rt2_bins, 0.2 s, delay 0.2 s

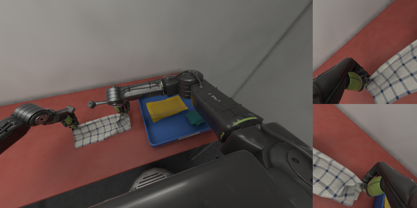R 489 69 82, -17 1 -98, 98 2 -17, 0, tips 13 37 124, 19 50 125, 5 52 127, -12 47 121, -28 49 109. L 482 317 83, -19 0 -98, -98 -1 19, 0, tips 16 -39 125, 22 -52 126, 3 -48 125, -12 -47 122, -27 -49 109. Base. Camera 96 -20 608, 59 -19 -78, -30 -96 0

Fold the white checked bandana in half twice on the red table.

0 140 128 111 128 115 128 255 128 128 128 128 128 128 128 128 128 128 128 128 128 128 128 140 128 111 129 117 128 255 128 128 128 128 128 128 128 128 128 128 128 128 128 128 128 128 128 128
